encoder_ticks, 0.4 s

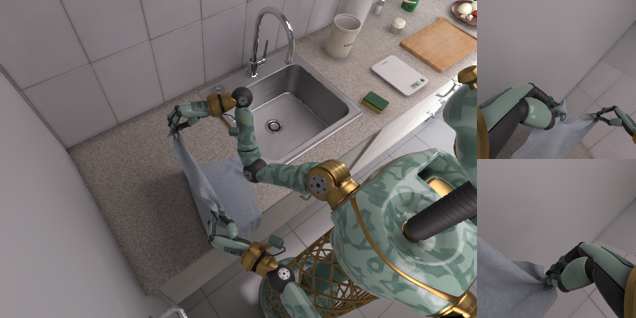R joints 22 42 -99 108 48 98 149, 278 -553 1220, 58 -27 -77, 69 -33 64, 0, tips 12 33 104, 18 40 105, 4 37 105. L joints 88 -11 81 86 -9 22 9, 314 -294 1217, -39 -92 -8, -92 38 5, 0, tips 14 -40 102, 19 -46 107, 4 -31 101. Torso joints 830. Camera 453 -81 1867, -35 -39 -85, -80 60 5
2296,2527,920,3276,2594,3166,3738,0,12,33,104,18,40,105,4,37,105,3047,1928,2975,3029,1943,2293,2155,0,14,-40,102,19,-46,107,4,-31,101,830

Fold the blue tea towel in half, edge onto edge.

2263,2406,827,3269,2449,3084,3735,0,18,68,82,14,15,90,5,25,97,2911,1911,2926,2950,1855,2317,2142,0,18,-70,82,14,-16,89,5,-26,97,831
